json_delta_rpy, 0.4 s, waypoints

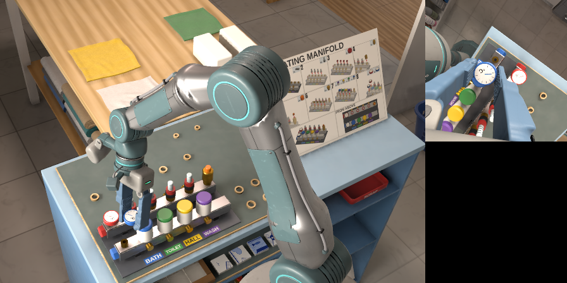R 417 223 131, -22 21 -95, 93 33 -14, 37. Base. Camera -330 502 1172, 59 -40 -70, -52 -85 5

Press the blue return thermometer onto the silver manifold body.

{"arm": {"position": {"x": -1.3, "y": 4.6, "z": -0.4}, "rotation": {"roll": -0.1, "pitch": 0.0, "yaw": 0.1}, "grip": 0.36}, "base": {"forward": 0.2, "left": 0.2, "turn_left": 0.0}}
